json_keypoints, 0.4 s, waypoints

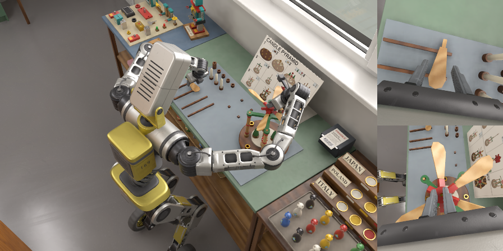R 535 -209 285, 2 58 -82, 100 -4 0, 13. L 533 312 52, 8 43 -90, 98 -18 0, 52. Base. Camera -423 -808 1508, 39 49 -78, 75 -66 -4
{"right": {"points": [532.5, -277.7, 383.4, 518.7, -207.8, 285.3, 552.2, -209.2, 285.4]}, "left": {"points": [523.9, 260.5, 159.3, 568.9, 305.8, 51.6, 498.1, 318.7, 51.5]}, "base": [0.0, 0.0, 0.000]}

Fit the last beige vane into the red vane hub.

{"right": {"points": [533.2, -277.7, 380.9, 519.1, -208.2, 282.7, 552.6, -209.5, 282.6]}, "left": {"points": [525.4, 260.7, 153.4, 568.2, 306.4, 45.6, 501.9, 318.5, 45.5]}}
